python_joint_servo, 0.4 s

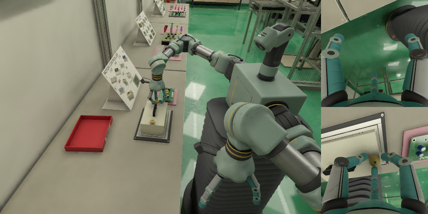R joints 102 58 -106 114 -116 99 -12, 444 -300 109, 0 0 -100, -80 -60 0, 37, tips 0 -27 146, 23 13 146, -23 13 146. L joints 149 77 -113 122 -119 147 -101, 299 397 311, 0 0 -100, 0 -100 0, 142, tips 0 82 147, 71 -41 147, -71 -41 147. Torso joints 359. Base. Camera 504 694 823, -7 -79 -61, -100 7 1
right.servo_j([1.784, 1.004, -1.847, 1.983, -2.032, 1.725, -0.215])
right.gripper.move(0.037)
right.move_thumb(0.000, -0.027, 0.146)
right.move_index(0.023, 0.013, 0.146)
right.move_middle(-0.023, 0.013, 0.146)
left.servo_j([2.592, 1.343, -1.970, 2.124, -2.082, 2.559, -1.762])
left.gripper.move(0.142)
left.move_thumb(0.000, 0.082, 0.147)
left.move_index(0.071, -0.041, 0.147)
left.move_middle(-0.071, -0.041, 0.147)
torso.move(0.359)
base.move(0.000, 0.000, 0.000)

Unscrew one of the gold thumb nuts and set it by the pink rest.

right.servo_j([1.691, 1.014, -1.718, 1.984, -2.100, 1.814, 0.771])
right.move_thumb(0.000, -0.026, 0.146)
base.move(0.000, 0.000, 0.001)
